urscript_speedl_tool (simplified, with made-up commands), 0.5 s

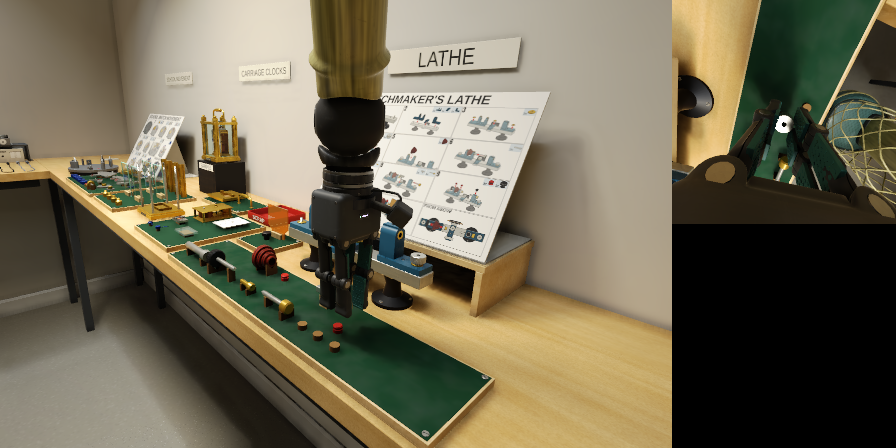R 19 243 472, 1 100 0, -70 0 -72, 20. Base. Camera 305, 1 29 96, 100 -3 0

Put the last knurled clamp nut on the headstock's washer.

speedl(in_tool([-0.181, -0.102, -0.094, 0.00, 0.00, 0.85]), a=5)
rq_move(255)
set_base([0.000, 0.000, 0.000])
